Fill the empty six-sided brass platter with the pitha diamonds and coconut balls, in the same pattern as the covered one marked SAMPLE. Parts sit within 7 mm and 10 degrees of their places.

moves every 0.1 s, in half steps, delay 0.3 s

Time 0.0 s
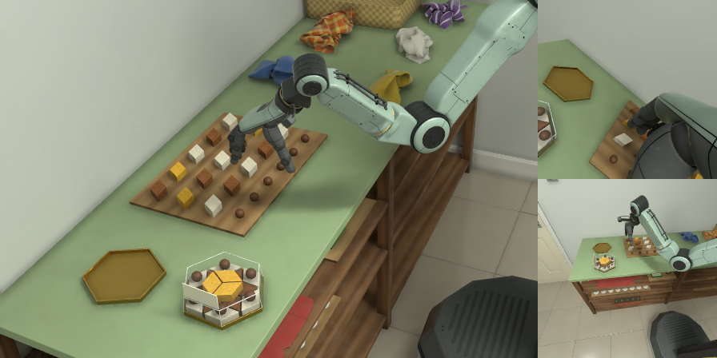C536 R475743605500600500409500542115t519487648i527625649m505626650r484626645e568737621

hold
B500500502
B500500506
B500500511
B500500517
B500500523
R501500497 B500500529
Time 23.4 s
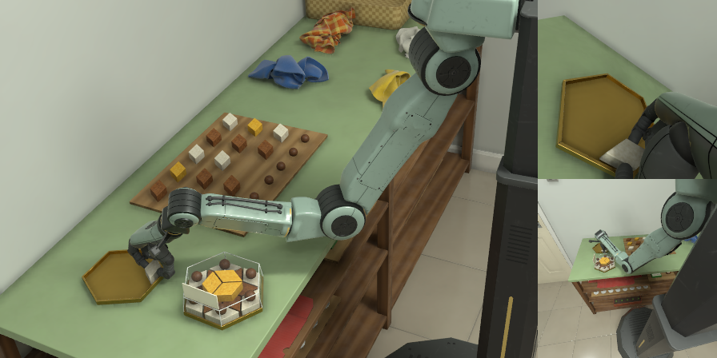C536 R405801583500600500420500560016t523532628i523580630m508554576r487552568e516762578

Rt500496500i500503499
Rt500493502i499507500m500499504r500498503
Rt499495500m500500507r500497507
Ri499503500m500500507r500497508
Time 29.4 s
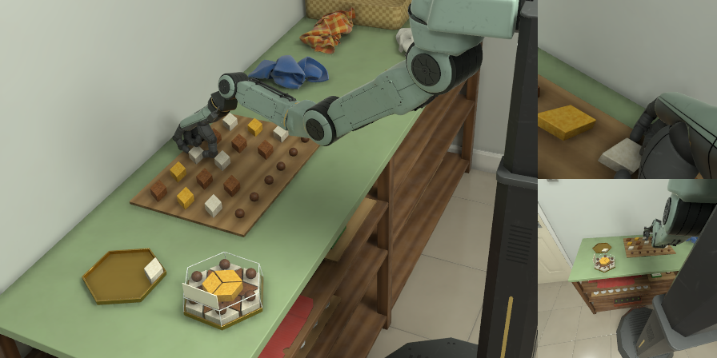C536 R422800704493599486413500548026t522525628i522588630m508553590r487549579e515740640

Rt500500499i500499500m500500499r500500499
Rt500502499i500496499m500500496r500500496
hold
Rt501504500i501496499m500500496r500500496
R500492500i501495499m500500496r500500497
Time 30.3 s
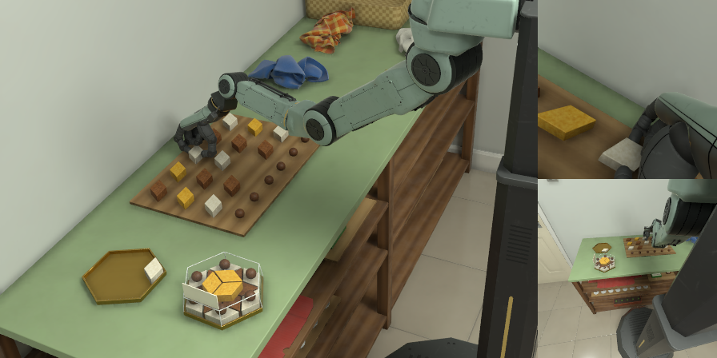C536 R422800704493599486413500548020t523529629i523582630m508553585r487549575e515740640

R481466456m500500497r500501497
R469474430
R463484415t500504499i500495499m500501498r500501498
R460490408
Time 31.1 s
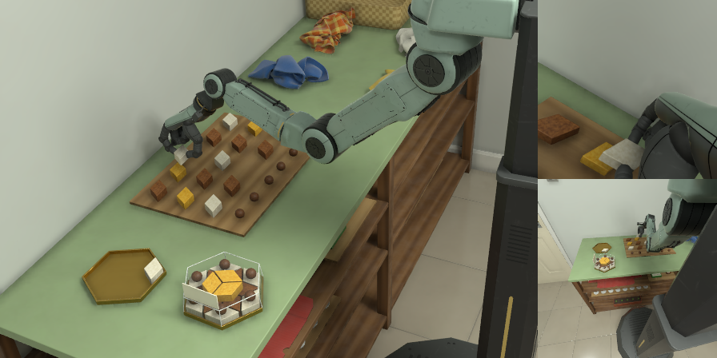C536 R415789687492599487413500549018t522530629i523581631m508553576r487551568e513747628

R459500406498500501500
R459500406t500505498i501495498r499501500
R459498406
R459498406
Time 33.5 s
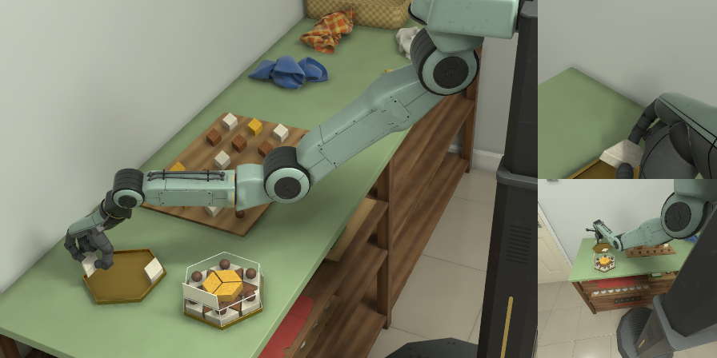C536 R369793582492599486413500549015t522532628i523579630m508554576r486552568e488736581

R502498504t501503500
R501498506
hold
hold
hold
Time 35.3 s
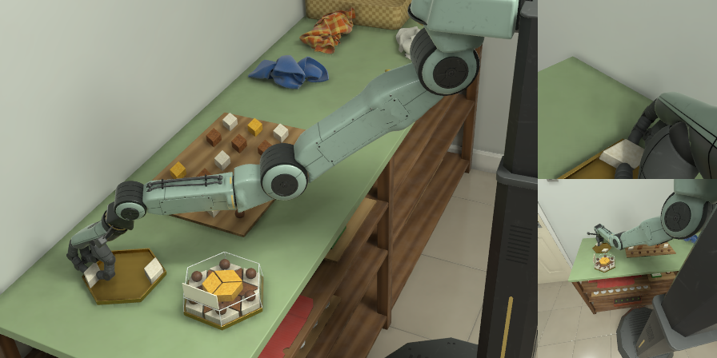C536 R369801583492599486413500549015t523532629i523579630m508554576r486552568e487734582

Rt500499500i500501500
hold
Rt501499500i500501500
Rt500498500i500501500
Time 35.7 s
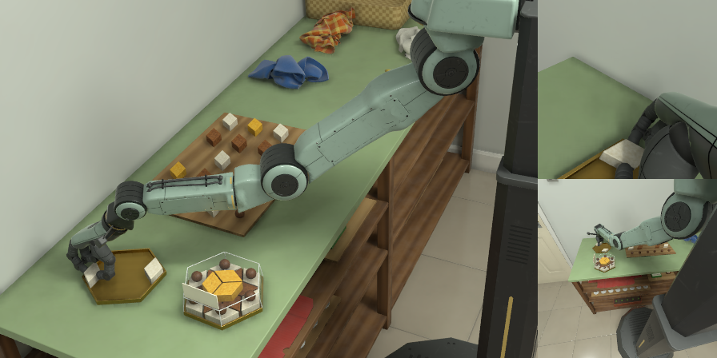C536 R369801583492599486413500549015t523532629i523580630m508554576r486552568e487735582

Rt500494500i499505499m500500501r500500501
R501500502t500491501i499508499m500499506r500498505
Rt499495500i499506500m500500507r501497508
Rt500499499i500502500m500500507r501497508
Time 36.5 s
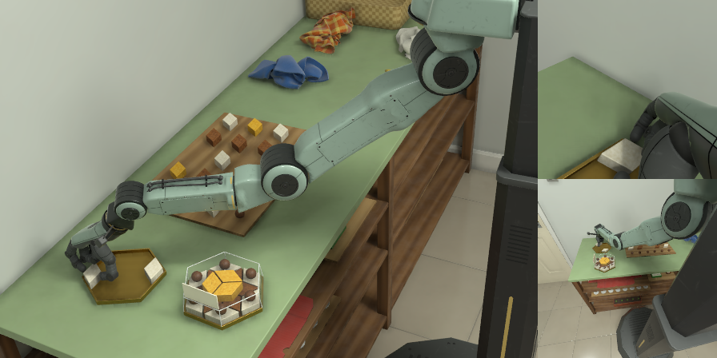C536 R369801583492599486413500549029t522523629i522589630m508553583r487549576e487735582

R509470509502496499500
R526466522504488498500
R544468535504482498500
R559476550504476498500
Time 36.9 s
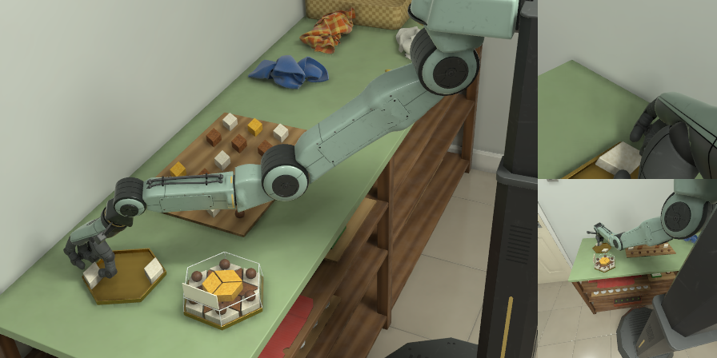C536 R369798583492599486413500550027t522524629i522588630m508552589r486548579e487735582

R569484556504470498500
R574492562504468498500
R579498566503466496500
R580500568503466496500
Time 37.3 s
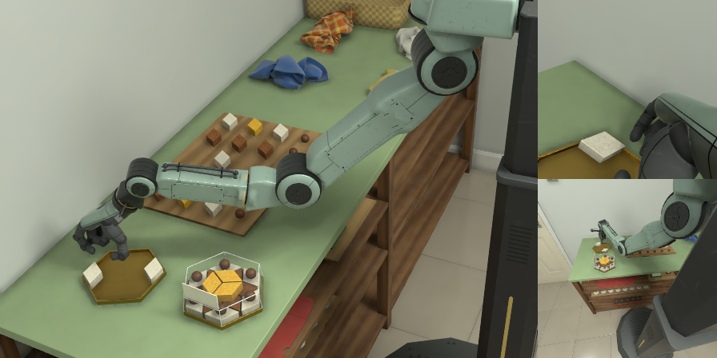C536 R378791590494599488407499538027t522524629i522588630m508552589r487548579e496745586

R581500570504466498500
R583500569505466497500
R583498569505466497500
R580500568504466498500
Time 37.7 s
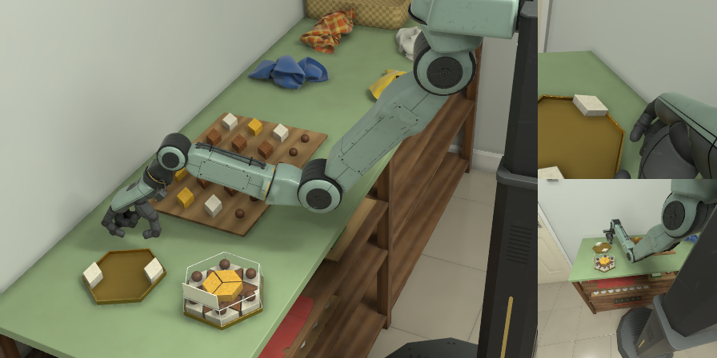C536 R393790603497599490401499517027t522524629i522588630m508552589r487548579e509756595

R581500570504466498500
R582500572504466498500
R578500569504466498500
R572500561504466500500
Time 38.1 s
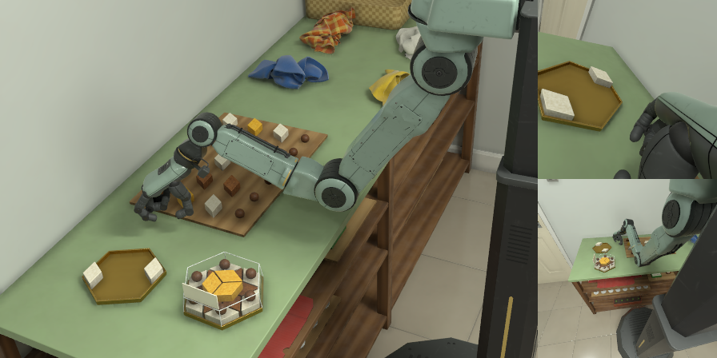C536 R413790620500600495401499488027t522524629i522588630m508552589r487548579e519761603

R562500551504468500500
R546502539504474498500
R529500528502480499500
R514500513
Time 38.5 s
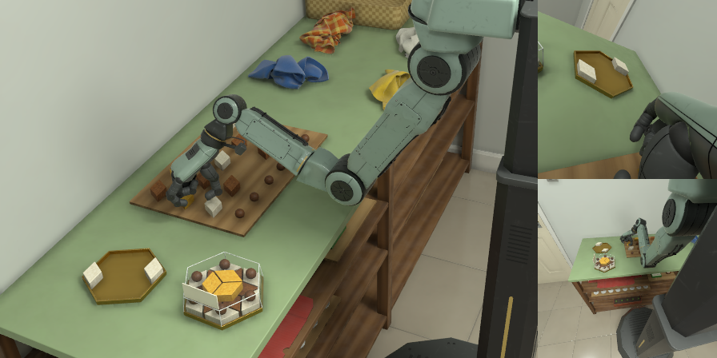C536 R430790634499600498407499462027t522524629i522588630m508552589r487548579e526763610

hold
hold
hold
hold
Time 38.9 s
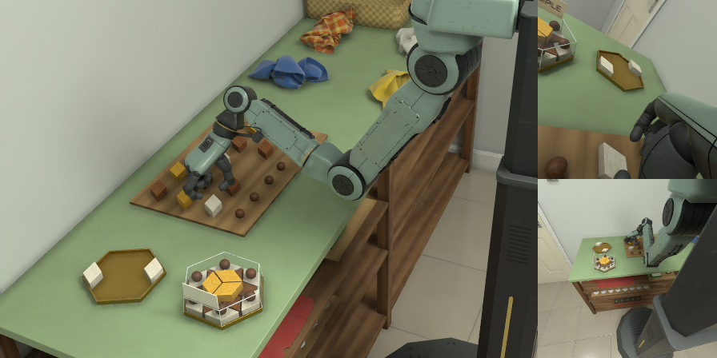C536 R437790640499600500414499449027t522524629i522588630m508552589r487548579e527763614

hold
hold
R499500498
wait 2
R500502500
R498516501500498500500
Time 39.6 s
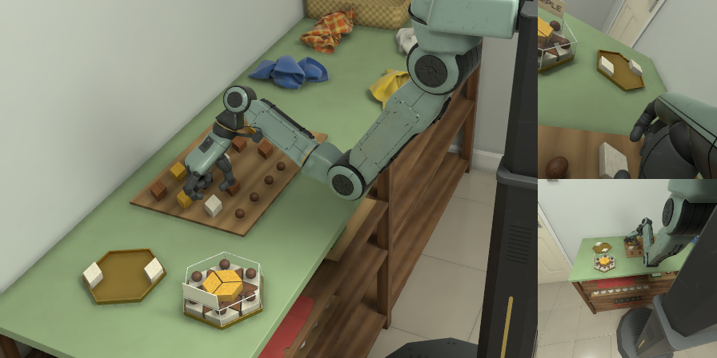C536 R437790640500600500414500449027t522524629i522588630m508552589r487548579e527762614

R497530504
R497538504
R501540502
R500532500
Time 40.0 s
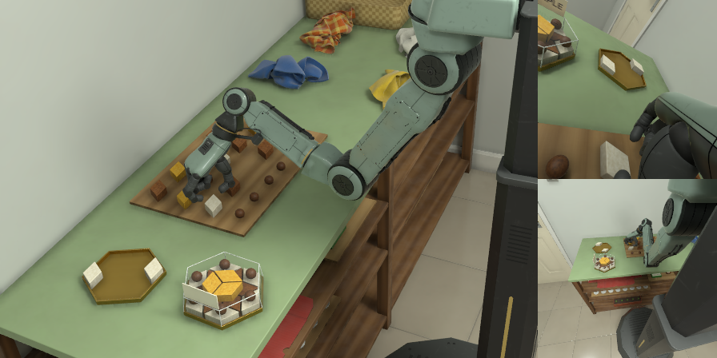C536 R437792640500600500414500448027t522524629i522588630m508552589r487548579e527763614

R500520500
R500508500
hold
hold
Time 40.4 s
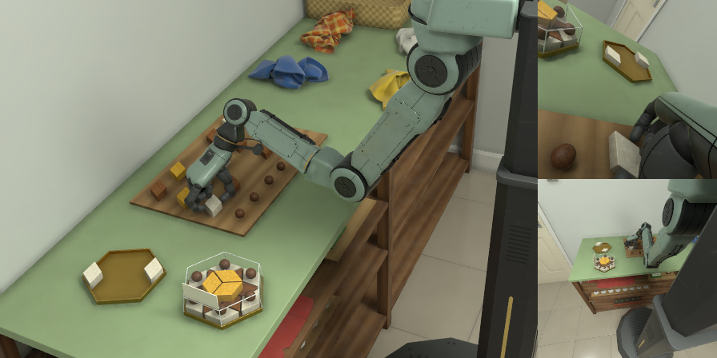C536 R437800641500600500414500448027t522524629i522588630m508552589r487548579e528763613

Rt500502500i500499501
Rt500506500i500495501
Ri500495500
Ri501495500
Rt500498499i500499499
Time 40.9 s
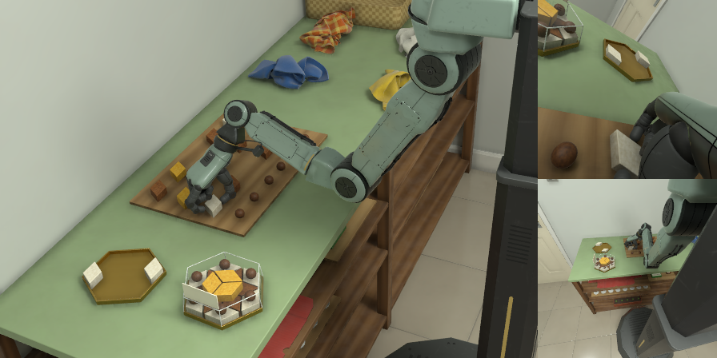C536 R437801641500600500414500448026t522525629i522588631m508552589r487548579e529764613

Rt500500499i500497499m500500499r500500499
R501498502t500503498i500496498m500500496r500500496
R501492502
R500484500t501504499i501496499m500500496r500500496
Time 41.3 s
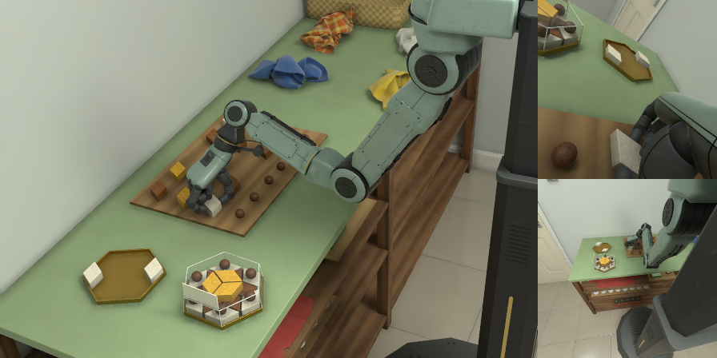C536 R437801641500600500414500448021t522527629i523584630m508552589r487548579e529764613

R500472500m500500496r500500497
R498462496m500500496r500500497
R489462479500508500500t500504500i500495499m500500496r500501497
R474466457500518500500m500500496r500501497
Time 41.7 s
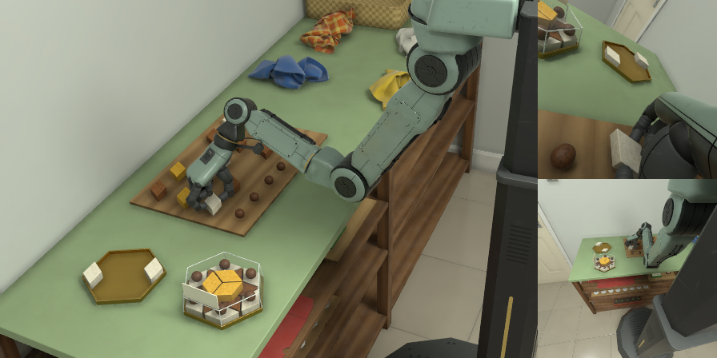C536 R437799641500600500414500449019t522529628i523582630m508552585r487548575e529763613

R462476434499526498500
R455484420499530498500t500504499m500501497r500501497
R453492416500532500500
R452496415501534502500
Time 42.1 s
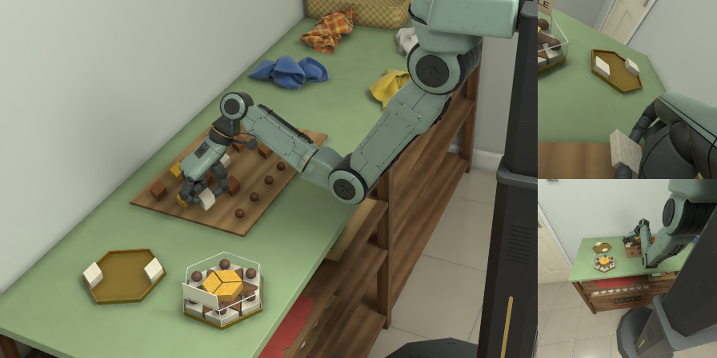C536 R433790634500600500410500457018t523530629i523581630m508553579r487549570e527763611

R451498413501534502500t500505499i501495499m500501499r500502499
R451498413501532502500
R451500413501532502500
R451500413501534502500
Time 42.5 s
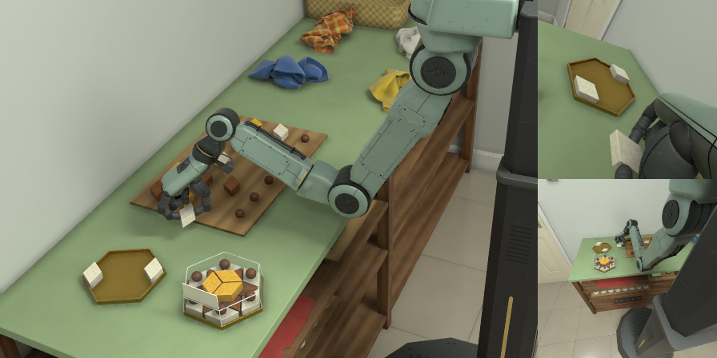C536 R422789615501600500402501481018t523530629i523581630m508554577r487550568e525765601

R451500413500534500500
R451502413500532500500
R451504413501532502500
R453506416501534502500
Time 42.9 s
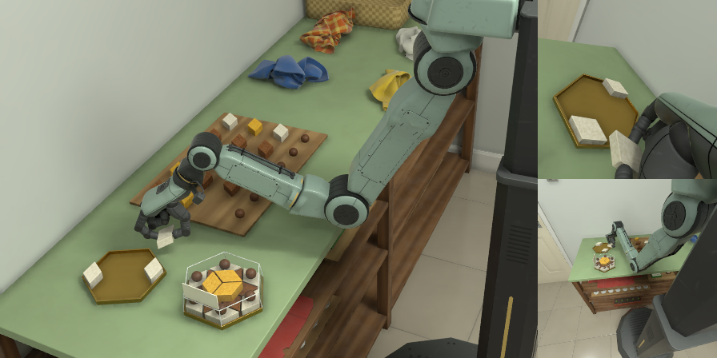C536 R411789596501600500400501507017t522531629i523580631m508554576r487552567e521764590

R456508424499534503500
R463514436501532502500
R475516454501526502500
R484512470501520502500
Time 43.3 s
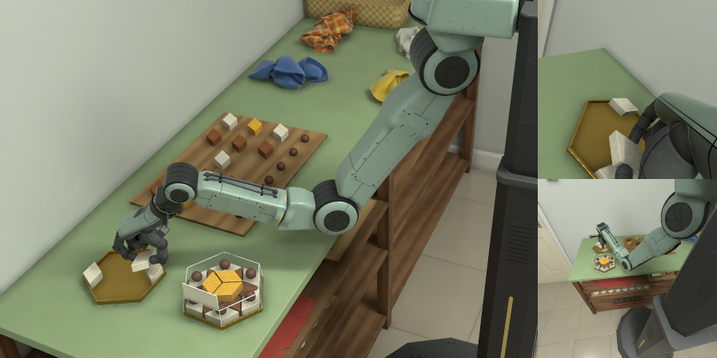C536 R401790577501600500406501533017t522531629i523580631m508554576r487552567e513760580

R492506486
R498500496498502501500
hold
R501500502500500500500
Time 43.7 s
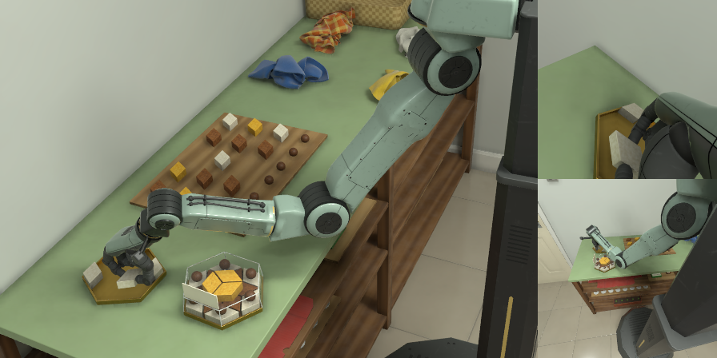C536 R396793568500600501413500549017t522531629i523580630m508554576r487552567e507754572

R500500500
R500502500
R501514502
R502528504500502500500
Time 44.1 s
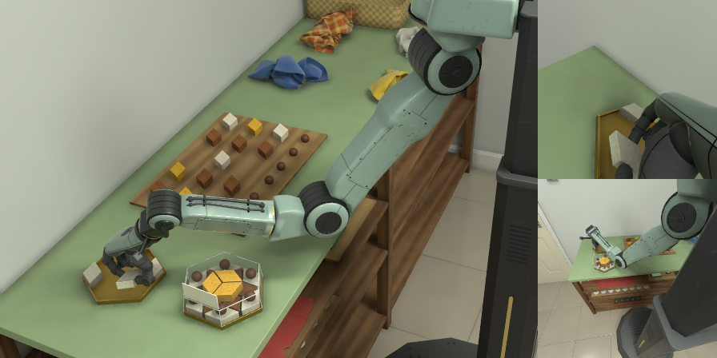C536 R395793568500600500413500550017t522531629i523580630m508554576r487552567e507754572

R502530504
R501524502
R500518500t501505499i500496499
R502514499
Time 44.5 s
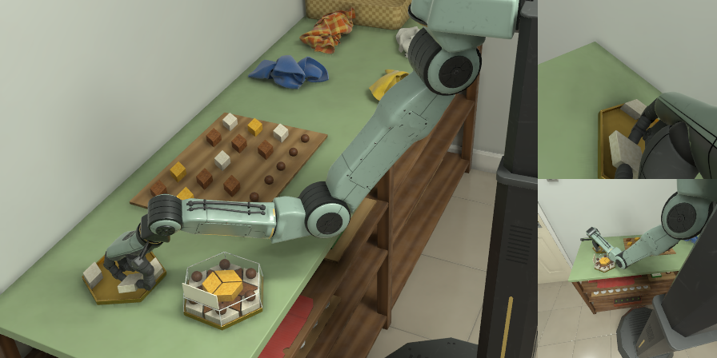C536 R396797568500600500414500551016t522531629i523580630m508554576r487552567e507755572

R503508496
R503504496
R504502498
hold
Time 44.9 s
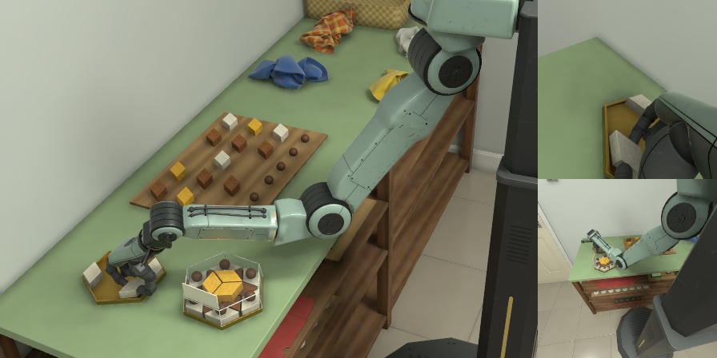C536 R396801568500600500414500551016t523532629i523580631m508554576r487552567e508755572

R500500500
hold
Rt500503499
Rt500501500i500499500
Rt500499500i500501500
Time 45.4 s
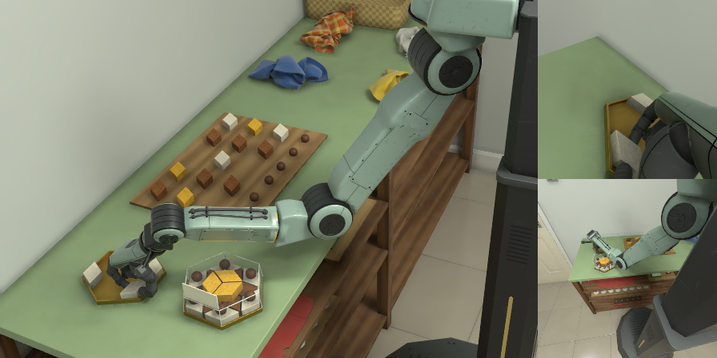C536 R396801568500600500414500551016t523532629i523580631m508554576r487552567e508756572

hold
Rt500499500i500501500
Rt500499500
Rt500497500i499503500
Rt500492501i499508499m500499504r500498503
Rt499493500m500498508r500497507
Rt500497499i500503499m500498509r500497508
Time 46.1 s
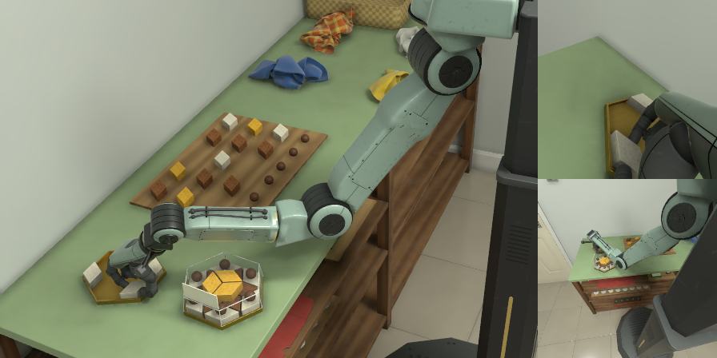C536 R396801568500600500414500551019t523530629i523582631m508554576r487552567e508756572

Rt500500499m500500507r500499507
R500494500m500500505r500500505
R500488500
R500480500m500500502r500500502
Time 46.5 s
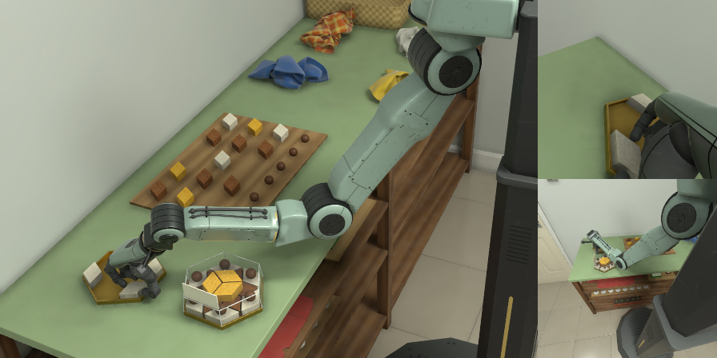C536 R396801568500600500414500551028t522523629i522589630m508552585r487549575e508756572

R502472504
R508466523500494500500
R516464546500488500500
R526472570499482498500
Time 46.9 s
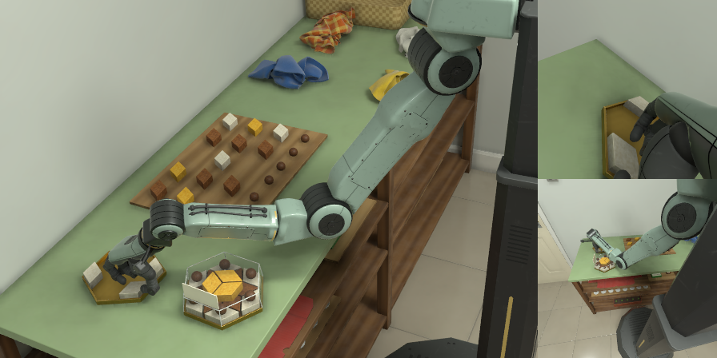C536 R396798568500600500414500551028t522524629i522589630m508552589r487549579e508755572

R530480586499478498500
R535492595499478498500
R534496597500478500500
R534498597500478500500
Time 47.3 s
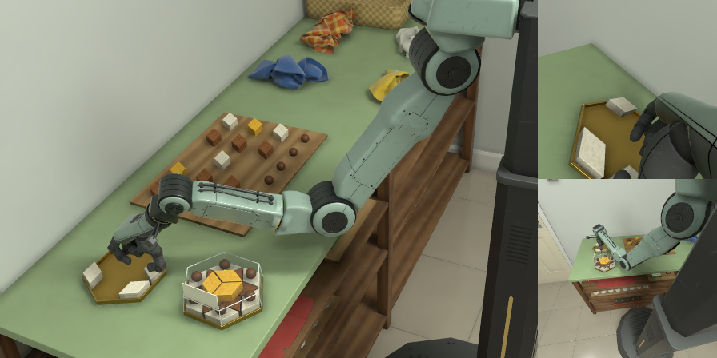C536 R400791580500600500409500541028t522524629i522589630m508552589r487549580e511758577

R534500597500478500500
R534500597500478500500
R534500597499478498500
R534498597499478498500
